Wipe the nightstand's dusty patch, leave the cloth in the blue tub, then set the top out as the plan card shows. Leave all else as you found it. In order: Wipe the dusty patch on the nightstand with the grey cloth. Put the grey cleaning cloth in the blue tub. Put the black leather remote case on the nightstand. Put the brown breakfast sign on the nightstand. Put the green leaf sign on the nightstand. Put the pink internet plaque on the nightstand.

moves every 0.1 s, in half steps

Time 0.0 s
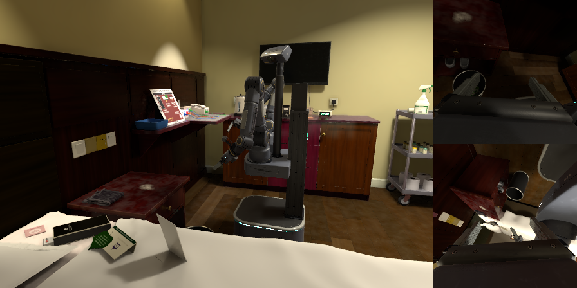C513 R533588730453563439587542475110e618498771 L502610621442563551547474585110e551500617

hold
B500500502
B501501506
B503502513
R500500500 L500500500 B504502520
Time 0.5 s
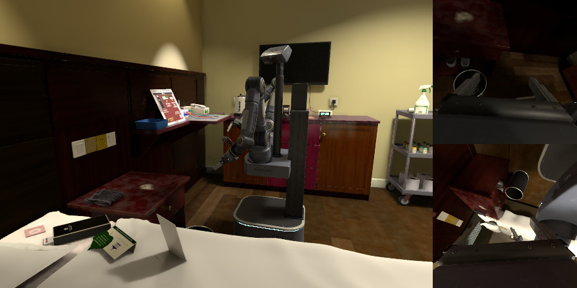C513 R532588729454563438588542477110e616498771 L503610620441563550545474586110e552500616

B505503527
B506504533
B508505540
B509505546
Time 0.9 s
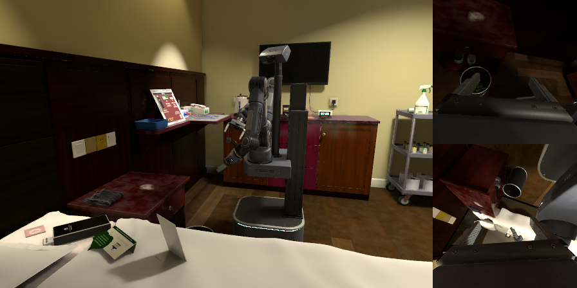C513 R526588722459563434590542485110e606498772 L507610611437563545537474589110e556500612

B510506553
B511507557
B512508562
B513508567
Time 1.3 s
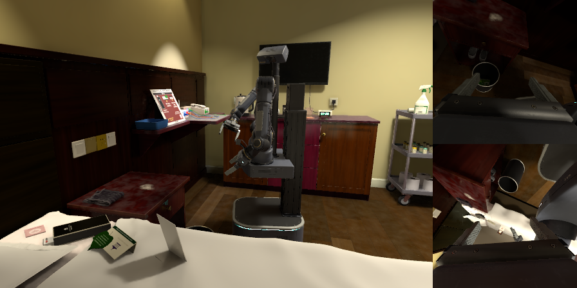C513 R518588710471563428591542499110e588498772 L516610597430563534523474594110e565500605

B514509573
B515509577
B515510581
B516511584
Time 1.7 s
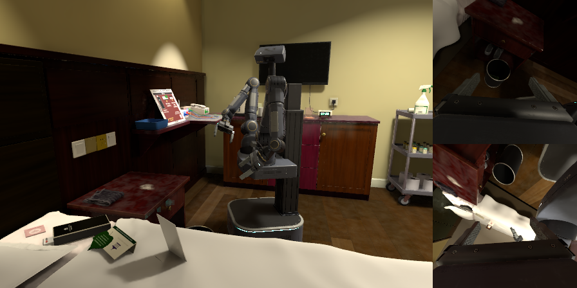C513 R509588691487563424589542519110e565498767 L532610581425563518502474597110e578500599

B516511586
B517511587
B517511590
B517512590
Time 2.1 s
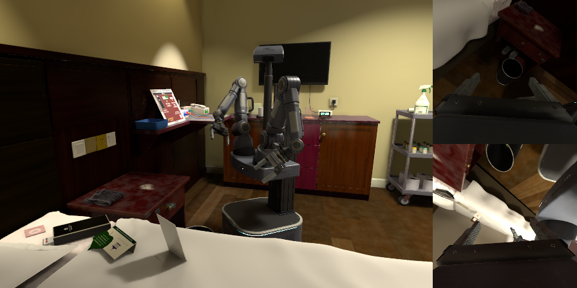C513 R505588668506563423582542540110e540498755 L555610566423563499478474594110e594500595

B517512590
B517512591
B517511589
B516511589
